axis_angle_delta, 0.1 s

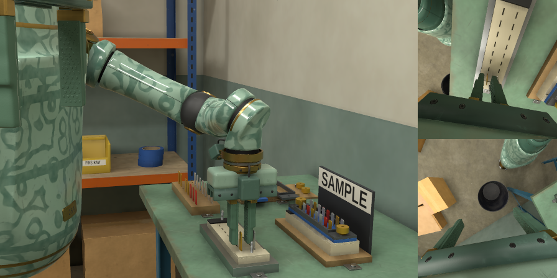R 341 -483 336, 0 0 -100, 0 100 0, 110. L 462 -4 51, 0 0 -100, 92 40 0, 16. Base. Camera 528 -878 384, -14 97 -18, 99 14 1

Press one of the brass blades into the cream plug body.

right position: 0.0 0.0 0.1; rotation: -0.47 -0.88 -0.02 0.1
left position: -0.1 0.0 0.1
base: 0.0 0.0 0.0
